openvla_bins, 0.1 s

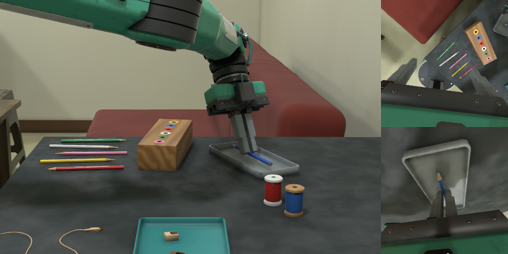R 107 38 1185, 21 95 -21, 89 -10 44, 6. L -163 -255 1292, -1 97 24, 60 20 -78, 110. Camera 355, 0 -97 -24

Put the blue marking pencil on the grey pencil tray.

128 130 128 128 128 128 0 128 128 128 128 128 128 255
